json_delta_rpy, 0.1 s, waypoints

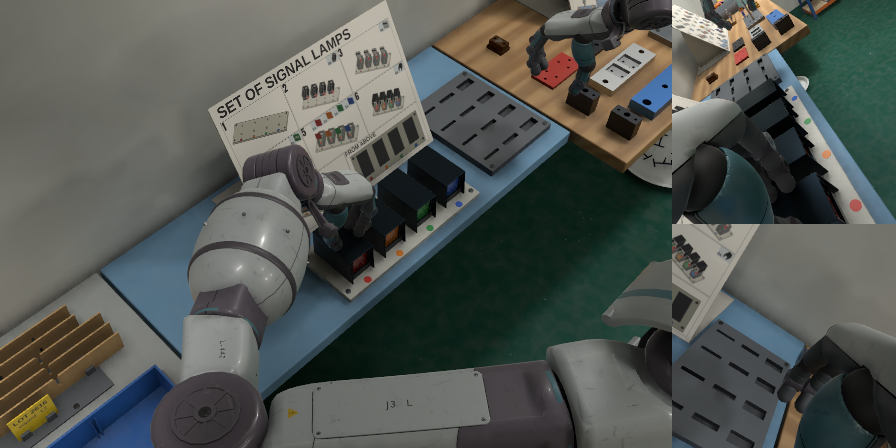R 592 -395 161, 0 0 -100, 100 -2 0, 62, tips 22 17 153, 30 99 154, 6 99 155. L 644 116 93, 1 -1 -100, 0 100 -1, 26, tips 22 -35 153, 30 -81 155, 6 -81 155. Base. Camera 62 722 1173, 44 -44 -78, -71 -71 0

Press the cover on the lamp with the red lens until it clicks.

{"right": {"position": {"x": -0.5, "y": 0.4, "z": -0.7}, "rotation": {"roll": -0.1, "pitch": -0.1, "yaw": -0.1}, "grip": 0.51, "thumb": {"thumb_x": 0.0, "thumb_y": 0.2, "thumb_z": 0.0}, "index": {"index_x": -0.1, "index_y": -0.8, "index_z": 0.0}, "middle": {"middle_x": 0.0, "middle_y": 0.1, "middle_z": 0.0}}, "left": {"position": {"x": 0.4, "y": 0.3, "z": -3.3}, "rotation": {"roll": 0.2, "pitch": 0.1, "yaw": -0.1}, "thumb": {"thumb_x": -0.2, "thumb_y": -0.1, "thumb_z": -0.1}, "index": {"index_x": 0.0, "index_y": -0.8, "index_z": 0.2}, "middle": {"middle_x": 0.0, "middle_y": -0.8, "middle_z": -0.3}}, "base": {"forward": -0.2, "left": -0.1, "turn_left": 0.0}}
